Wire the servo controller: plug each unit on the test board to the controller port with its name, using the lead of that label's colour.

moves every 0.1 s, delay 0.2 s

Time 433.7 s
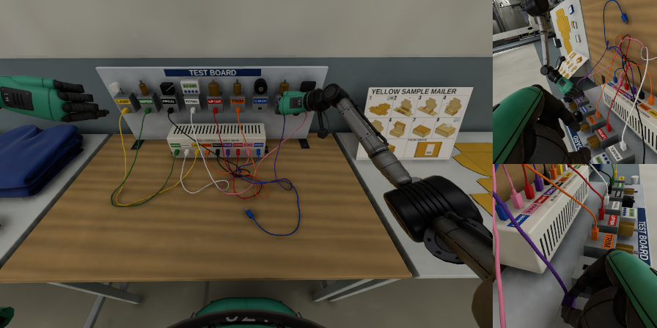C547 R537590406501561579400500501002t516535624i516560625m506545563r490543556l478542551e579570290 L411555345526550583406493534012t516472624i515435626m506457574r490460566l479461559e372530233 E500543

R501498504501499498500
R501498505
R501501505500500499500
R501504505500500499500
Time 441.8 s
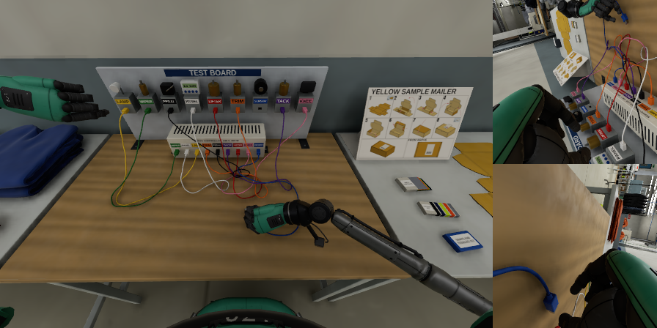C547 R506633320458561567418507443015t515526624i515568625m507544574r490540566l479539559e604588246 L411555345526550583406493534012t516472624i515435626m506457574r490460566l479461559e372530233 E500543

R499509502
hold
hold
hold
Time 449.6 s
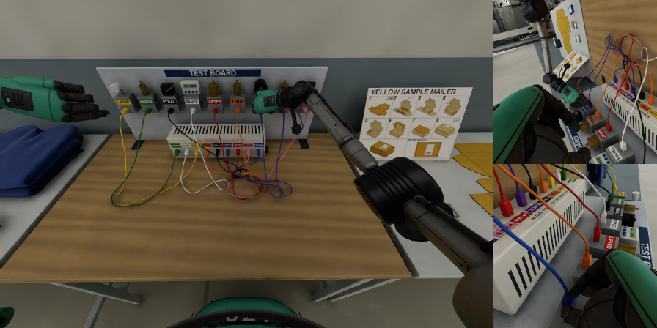C547 R514591409496561579400503492002t516535624i516559625m507545562r490543556l478542551e565566296 L411555345526550583406493534012t516472624i515435626m506457574r490460566l479461559e372530233 E500543

R502500509
R503504508500500499500t501532484
R503501506
R503498506
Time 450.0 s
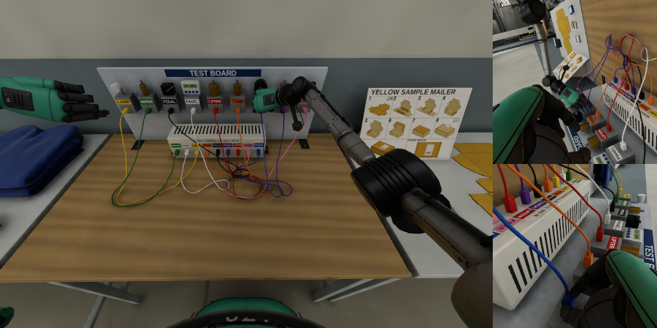C547 R515590410496562579401507490002t517536624i516560625m507545562r490543556l478542551e563562298 L411555345526550583406493534012t516472624i515435626m506457574r490460566l479461559e372530233 E500543

R503499506
R503501506
hold
Rt500530485
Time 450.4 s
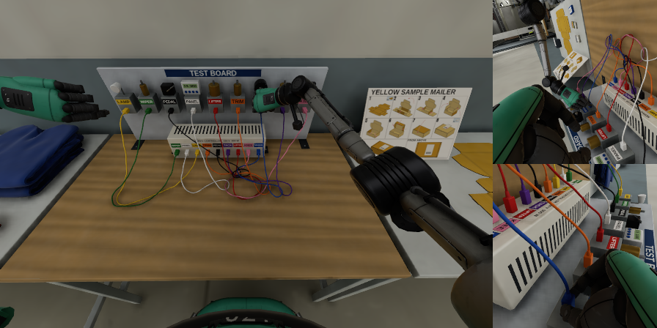C547 R515590411496562578401507490001t518536623i516560625m507545562r490543556l478542551e563562298 L411555345526550583406493534012t516472624i515435626m506457574r490460566l479461559e372530233 E500543

hold
hold
R502500503t499516494i503481493
R500500501500500500500t500500501i500499500
R500500501t500499500i500501500
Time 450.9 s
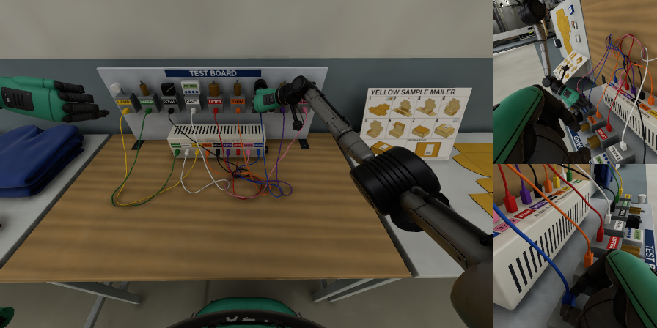C547 R515590411496562579401507490001t518536623i516560625m507545562r490543556l478542551e563562299 L411555345526549583406493534012t516472624i515435626m506457574r490460566l479461559e372530233 E500543

Rt500499500i500502500
Rt500499499i500502499
R500498499t500498499i500502499
R500492493t500497500i500503500
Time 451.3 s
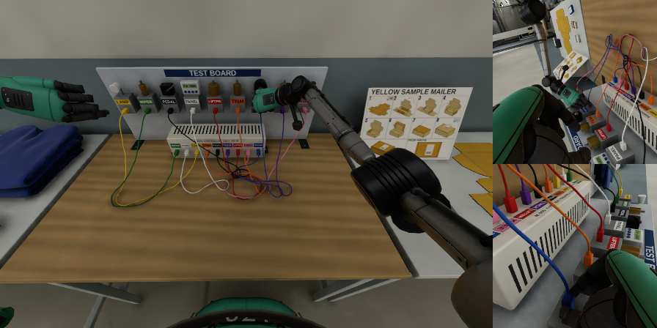C547 R514590410496562578401507489005t518534624i515563626m507545562r490543556l478542551e563562298 L411556345526550583406493534012t516472624i515435626m506457574r490460566l479461559e372530233 E500543

R501486487i500502500
R501484481500501500500t500498500m500500501r500500501l500500501
R500486475t499498500m500499505r500498503l501498503
R499488466501502500500t498498501m500498507l501497504
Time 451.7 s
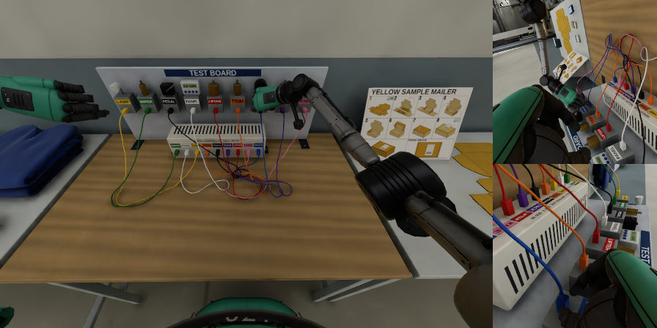C547 R515587407496562579401507490009t518531624i515565625m507545562r490543556l478542551e567564296 L411556345526550583406493534012t516472624i515435626m506457574r490460566l479461559e372530233 E500543

R499490458501504500500t498498501m500498508r500498506l500499504
R498490452501504500500m499500504r500499505l500500503
R498490450501504500500m499501504r500500504l500500503
R499491455500504501500m500500502r500500502
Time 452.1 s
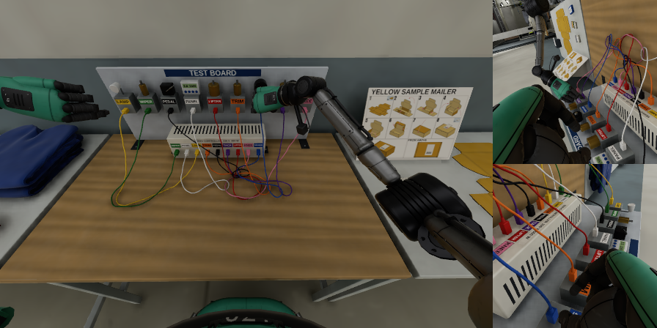C547 R514581393499561579400507493011t516528624i515566625m507543569r490541560l478540555e578572289 L411556345526550583406493534012t516472624i515435626m506457574r490460566l479461559e372530233 E500543

R499492464500504501500m500500502r500500502l501500502
R499496480m500500502r500500502
R500499494l501500501
Rl500499501
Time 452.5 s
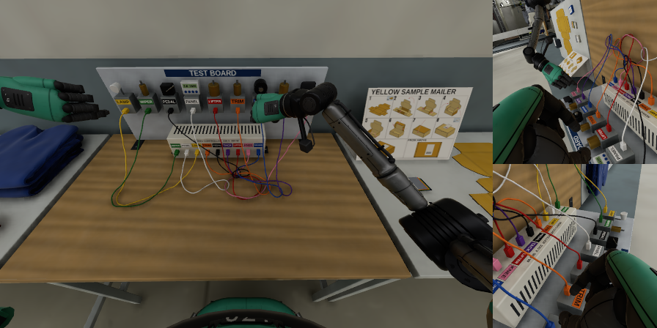C547 R514578374503560580400507499012t515528624i516566625m506543573r490540564l478540558e587577281 L411556345526550583406493534012t516472624i515435626m506457574r490460566l479461559e372530233 E500543

R500500501
hold
hold
R514495495501498500500t499498500i499502501
